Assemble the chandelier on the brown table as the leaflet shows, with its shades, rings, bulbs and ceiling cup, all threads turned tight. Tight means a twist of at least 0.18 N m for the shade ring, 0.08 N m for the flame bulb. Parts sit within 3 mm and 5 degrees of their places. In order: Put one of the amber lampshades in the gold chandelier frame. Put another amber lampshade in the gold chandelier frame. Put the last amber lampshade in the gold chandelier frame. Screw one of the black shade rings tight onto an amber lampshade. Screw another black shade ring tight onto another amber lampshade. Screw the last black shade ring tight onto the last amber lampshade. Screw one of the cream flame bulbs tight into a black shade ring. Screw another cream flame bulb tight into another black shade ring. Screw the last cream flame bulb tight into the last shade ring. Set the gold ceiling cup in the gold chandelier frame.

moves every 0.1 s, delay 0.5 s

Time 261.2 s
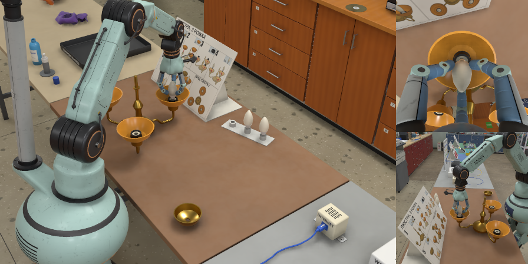C535 R473750673500600500492500400031t500477646i520512646m479511646e443647601

R500500500501447500500m498501500
R500500500500446500500
R500500500500446500500t500499501m499501501
R500500500500447500500
R500500500500447500500
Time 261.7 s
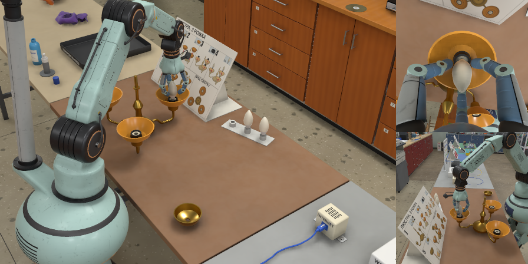C535 R472750673500600500550500413040t500472646i525513646m476514646e443646601

R500500500500448500500
R500500500500447500500
R500499500500447500500
R500499500500446501500
R500500500500446501500
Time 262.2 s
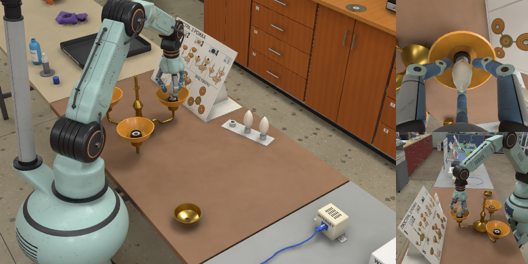C535 R472750673500600500600500496044t500470647i526515646m474515647e443646601

R501500500501446500500
R500500500501447500500
R500500500500446500500
R500500500500446500500
R500500500500447500500
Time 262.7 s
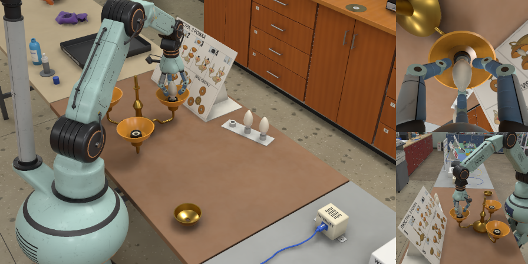C535 R472750673500600500547500588044t500470647i526515646m474515647e443646601

R500500500500447500500
R500500500500447500500
R500499500500448500500
R500499501501455500500
R500500501501466500500
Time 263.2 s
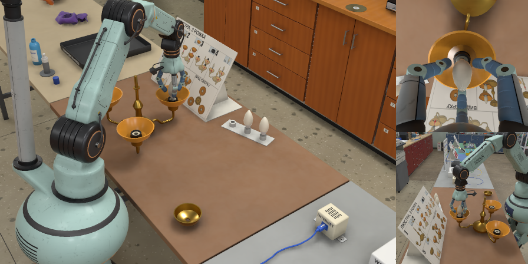C535 R473750673500600500459500591044t500470647i526515646m474515647e443646601

R500500500500481500500
hold
hold
hold
R500500500500502500500t500513500i491495501m511494500
